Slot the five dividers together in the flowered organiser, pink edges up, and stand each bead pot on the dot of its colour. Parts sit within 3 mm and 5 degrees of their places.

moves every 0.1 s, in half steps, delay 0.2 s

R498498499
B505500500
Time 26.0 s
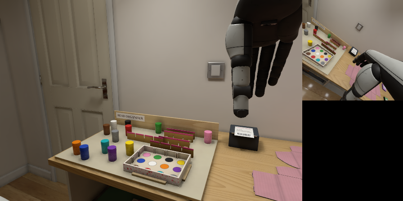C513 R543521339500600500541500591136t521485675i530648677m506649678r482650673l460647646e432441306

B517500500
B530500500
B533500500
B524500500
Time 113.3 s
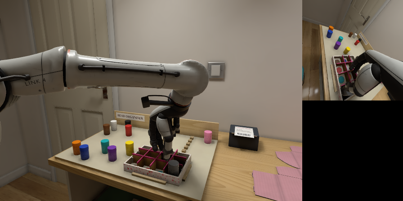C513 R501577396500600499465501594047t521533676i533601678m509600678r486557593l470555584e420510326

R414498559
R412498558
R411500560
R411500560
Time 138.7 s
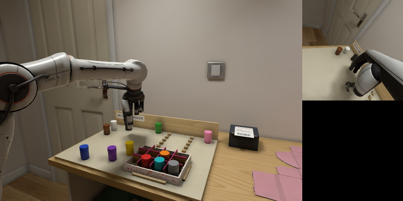C513 R465577463500600499481501598047t521532676i533600678m509600678r486557593l470555585e420514346

R441498583502508501500
R439498584504508501500
R442498581504506499500
R445500578503506499500
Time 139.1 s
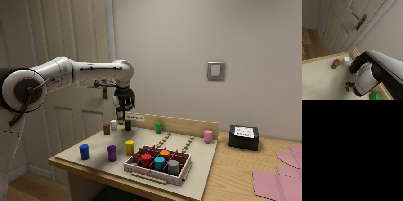C513 R452577482500600499486501599047t521532676i533600678m509600678r486557593l470555585e419519357

R458506559
R474508538503502499500
R487504519
R496500505504502501500
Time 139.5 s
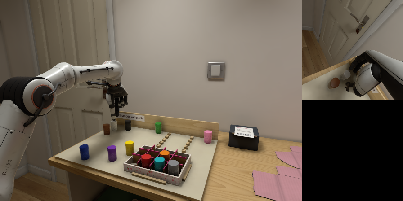C513 R441578496500600499490501599047t521532676i533600678m509600678r486557593l470555585e418524367

hold
hold
hold
hold
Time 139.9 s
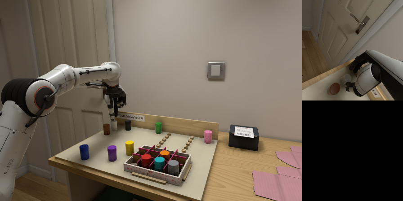C513 R440578498500600500491500600047t521532676i533600678m509600678r486557593l470555585e418524367

hold
hold
hold
R501496496
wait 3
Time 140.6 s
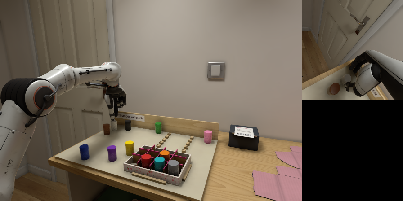C513 R440578498500600500491500600047t521532676i533600678m509600678r486557593l470555585e418524367

R503514499t500504500i500496500m500495500
R503530497
R503536497t500504500i500496500m500495500
R501526498t500504500i500496500m500495500
R499514497i500496500m500495500
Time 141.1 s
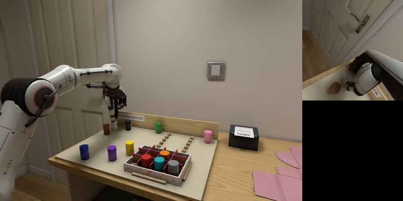C513 R440583498500600500491500600039t521536676i533597678m509596678r486557593l470555585e418524366

Rt500504500i500496500m500495500
R501498498498498499500t500504500i500496500m500495500
Rt500504500i500496500m500495500
R501498498t500499500i500495500m500500499
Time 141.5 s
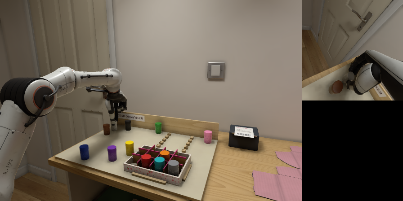C513 R440586498500600500491500600030t521540677i533592678m509590678r486557593l470555585e418524367

Rt501512497i499496499m500495498r500500499l500501498
Rt502526492i499491497m499489495r500500496l501500496
Rt503528491i498490496m499488495l501501496
Rt502524493m499489496r500500496l501501496
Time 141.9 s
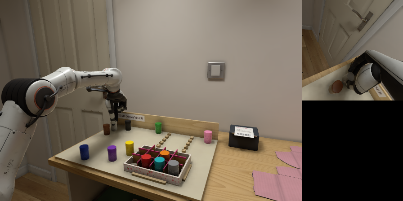C513 R440586498500600499490501599027t522541677i533590678m509588678r486557593l470556584e418524367

Ri498488496m500488495r500500496l501501496
R501494496r500500496
R503472492r500501496l500501497
R508448484503500499500m499488496r499501496l500501497
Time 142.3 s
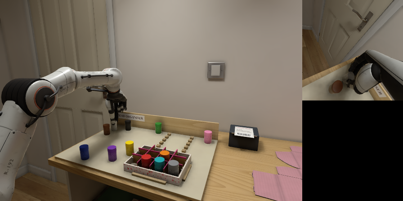C513 R440586498500600499490501599025t522542676i533590678m509588678r486557587l470557578e418524367

R524436462503498499500t502525492i498487496m499487495r499501496l500501497
R539442437500496500500r499501497l500501497
R549456420499494502500t502527492r500502498
R552472412499492502500t502530490i498485495m499485494r500502498l500501498
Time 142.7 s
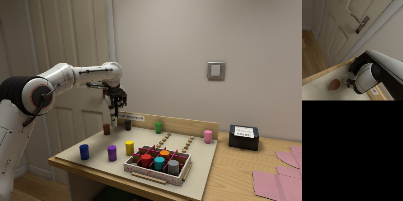C513 R444575492501600500489500599025t522542676i533590678m509588678r486558582l470558575e418520361

R558486408498492499500t502533489i498483495m499484493r500502498
R555492409498492499500r499502499
R555498409497492501500
R558498408497492501500
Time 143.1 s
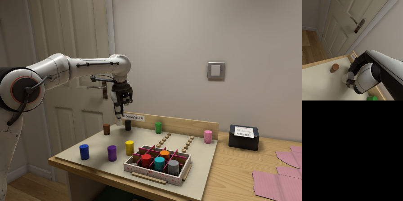C513 R456570474501600501483499599025t521543676i534590678m508588678r486560580l469559572e418515348

R558500408497494501500
R555500409497494501500
R553500408496492499500
R555500409496492499500
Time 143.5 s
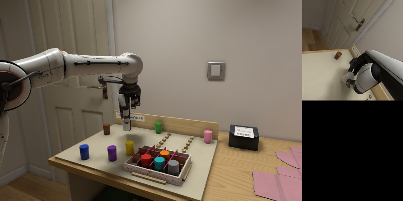C513 R468570454500600502478498598025t521543676i534590678m508588678r485561580l469559572e418512338

R555498409497492501500
R558500408497492501500
R556500407497492501500
R555502409496494501500
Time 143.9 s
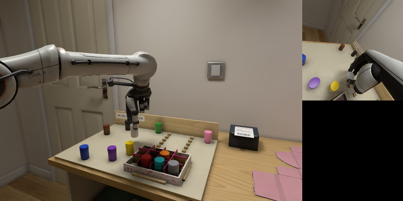C513 R480570435500600502472498596025t521543676i534590678m508588678r485561580l469559572e419510332

R555502409496494501500
R554506413496492499500
R540522434498494499500
R525540458497496501500
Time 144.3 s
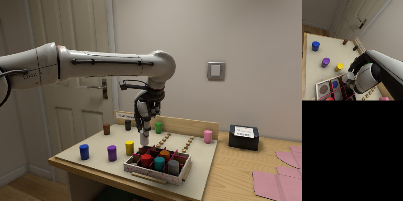C513 R492570415500600502468498595025t521543676i534590678m508588678r485561580l469559572e421510329

R513552481
R505554493
R499542497
R498530499
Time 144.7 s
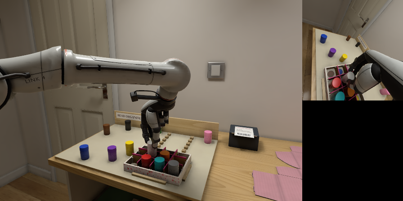C513 R497579408500600502465498594025t521543676i534590678m508588678r485561580l469559572e423511329

R498514499
hold
hold
hold
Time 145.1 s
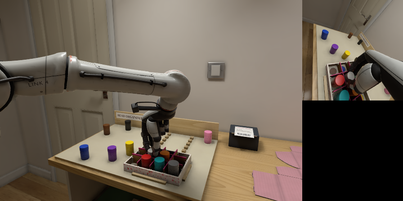C513 R497584408500600501465499594025t521543676i534590678m508588678r485561580l469559572e423511329

hold
hold
R500502500498500499500t501517495i499491497m500492497
Rt501500500i500499500m500499500
